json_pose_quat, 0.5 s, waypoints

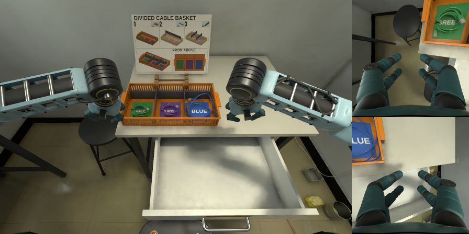R 461 -232 920, 29 -37 -88, -11 -93 35, 29, tips 18 -23 131, 19 23 131, -19 23 131, -19 -23 131. L 457 236 921, 29 38 -88, 11 -93 -36, 36, tips 19 26 131, 19 -26 131, -19 -26 131, -19 26 131. Base. Head 0 52. Camera 129 0 1324, 62 0 -79, 0 -100 0
{"right": {"position": [0.461, -0.232, 0.920], "rotation": [0.187, 0.969, -0.027, 0.157], "gripper": 0.029, "thumb": [0.018, -0.023, 0.131], "index": [0.019, 0.023, 0.131], "middle": [-0.019, 0.023, 0.131], "ring": [-0.019, -0.023, 0.131]}, "left": {"position": [0.457, 0.236, 0.921], "rotation": [0.190, -0.969, -0.029, -0.154], "gripper": 0.036, "thumb": [0.019, 0.026, 0.131], "index": [0.019, -0.026, 0.131], "middle": [-0.019, -0.026, 0.131], "ring": [-0.019, 0.026, 0.131]}, "base": [0.000, 0.000, 0.000], "head": [-0.001, 0.902]}

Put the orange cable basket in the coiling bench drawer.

{"right": {"position": [0.599, -0.161, 0.880], "rotation": [0.191, 0.976, -0.023, 0.104], "gripper": 0.036, "thumb": [0.018, -0.026, 0.131], "index": [0.019, 0.026, 0.131], "middle": [-0.019, 0.026, 0.131], "ring": [-0.019, -0.026, 0.131]}, "left": {"position": [0.602, 0.213, 0.879], "rotation": [0.191, -0.976, -0.017, -0.103], "middle": [-0.019, -0.027, 0.131], "ring": [-0.019, 0.027, 0.131]}, "head": [-0.002, 0.903]}
